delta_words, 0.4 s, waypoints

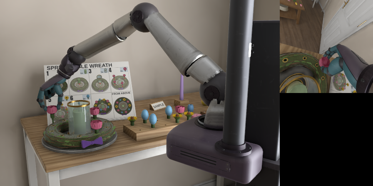R -365 341 1201, 0 100 0, -99 0 -17, 33, tips 15 21 124, 24 69 126, 6 70 125, -10 43 56, -22 41 51. Base. Camera 1273, 0 23 97, 100 1 0

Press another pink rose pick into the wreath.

R down 17 close 16t505545480i497475491m499478490r499500501l500500500
